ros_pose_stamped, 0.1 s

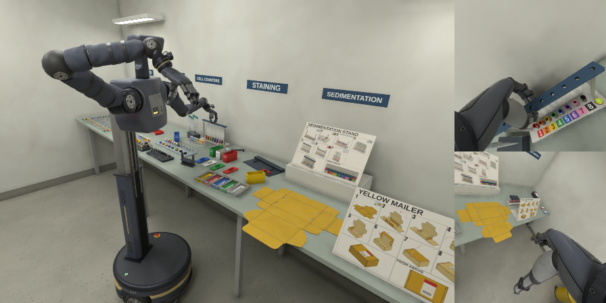R 425 -331 600, 0 0 -100, 100 0 0, 96, tips 15 -12 123, 21 106 124, 4 106 125, -13 107 122, -28 104 102. L 155 892 207, -1 1 -100, -48 -88 0, 21, tips 15 -29 124, 24 -65 125, 6 -65 125, -10 -43 55, -22 -42 51. Base. Camera 836 -1223 777, -23 90 -36, 97 26 2
right_pose: {position: {x: 0.4252, y: -0.3310, z: 0.5997}, orientation: {x: 0.707, y: 0.707, z: 0.000, w: 0.000}}
right_gripper: {position: 0.0960}
right_thumb: {thumb_x: 0.0149, thumb_y: -0.0121, thumb_z: 0.1231}
right_index: {index_x: 0.0211, index_y: 0.1057, index_z: 0.1242}
right_middle: {middle_x: 0.0040, middle_y: 0.1063, middle_z: 0.1253}
right_ring: {ring_x: -0.0125, ring_y: 0.1067, ring_z: 0.1216}
right_little: {little_x: -0.0281, little_y: 0.1044, little_z: 0.1022}
left_pose: {position: {x: 0.1549, y: 0.8920, z: 0.2074}, orientation: {x: -0.969, y: 0.249, z: 0.008, w: 0.003}}
left_gripper: {position: 0.0207}
left_thumb: {thumb_x: 0.0149, thumb_y: -0.0294, thumb_z: 0.1239}
left_index: {index_x: 0.0239, index_y: -0.0651, index_z: 0.1250}
left_middle: {middle_x: 0.0062, middle_y: -0.0652, middle_z: 0.1246}
left_ring: {ring_x: -0.0099, ring_y: -0.0430, ring_z: 0.0555}
left_little: {little_x: -0.0219, little_y: -0.0418, little_z: 0.0507}
base: {forward: 0.0000, left: 0.0000, turn_left: 0.000}

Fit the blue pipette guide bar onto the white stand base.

right_pose: {position: {x: 0.4253, y: -0.3313, z: 0.5996}, orientation: {x: 0.707, y: 0.707, z: 0.000, w: 0.000}}
right_thumb: {thumb_x: 0.0149, thumb_y: -0.0120, thumb_z: 0.1231}
left_pose: {position: {x: 0.1552, y: 0.8920, z: 0.2052}, orientation: {x: -0.969, y: 0.249, z: 0.003, w: 0.001}}
left_gripper: {position: 0.0060}
left_thumb: {thumb_x: 0.0169, thumb_y: -0.0487, thumb_z: 0.1172}
left_index: {index_x: 0.0225, index_y: -0.0553, index_z: 0.1220}
left_middle: {middle_x: 0.0054, middle_y: -0.0554, middle_z: 0.1208}
left_ring: {ring_x: -0.0100, ring_y: -0.0433, ring_z: 0.0553}
left_little: {little_x: -0.0215, little_y: -0.0418, little_z: 0.0507}
base: {forward: 0.0001, left: 0.0000, turn_left: 0.000}
